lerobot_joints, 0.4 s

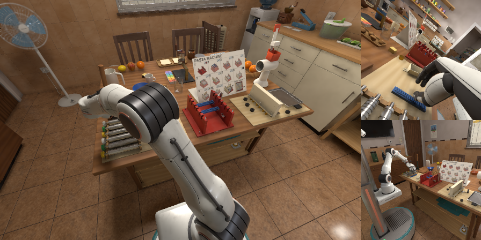R joints -34 33 88 -80 113 97, 586 133 74, 1 -27 -96, 3 -96 27, 24, tips 22 42 177, 34 88 178, 9 88 178, -14 57 94, -30 56 84. Torso joints 367. Base. Head -18 46. Camera 18 133 675, 66 -21 -72, -30 -95 0
{"j1.pos": -33.6, "j2.pos": 33.2, "j3.pos": 88.5, "j4.pos": -79.6, "j5.pos": 112.6, "j6.pos": 96.7, "grip.pos": 18, "thumb_x.pos": 21.8, "thumb_y.pos": 42.4, "thumb_z.pos": 177.3, "index_x.pos": 33.9, "index_y.pos": 88.3, "index_z.pos": 177.9, "middle_x.pos": 9.0, "middle_y.pos": 88.1, "middle_z.pos": 178.1, "ring_x.pos": -13.8, "ring_y.pos": 57.1, "ring_z.pos": 94.2, "little_x.pos": -30.0, "little_y.pos": 55.6, "little_z.pos": 84.4, "t1.pos": 367.2, "forward.pos": 0.0, "left.pos": 0.0, "turn_left.pos": 0.0, "pan.pos": -17.7, "tilt.pos": 45.8}

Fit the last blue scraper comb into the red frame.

{"j1.pos": -30.5, "j2.pos": 26.1, "j3.pos": 94.0, "j4.pos": -65.0, "j5.pos": 99.7, "j6.pos": 99.6, "grip.pos": 16, "thumb_x.pos": 21.8, "thumb_y.pos": 45.0, "thumb_z.pos": 176.4, "index_x.pos": 34.0, "index_y.pos": 87.5, "index_z.pos": 177.8, "middle_x.pos": 9.0, "middle_y.pos": 88.1, "middle_z.pos": 178.0, "ring_x.pos": -13.9, "ring_y.pos": 57.2, "ring_z.pos": 93.6, "little_x.pos": -30.5, "little_y.pos": 55.5, "little_z.pos": 84.8, "t1.pos": 367.2, "forward.pos": -0.1, "left.pos": 0.0, "turn_left.pos": 0.0, "pan.pos": -17.6, "tilt.pos": 45.9}
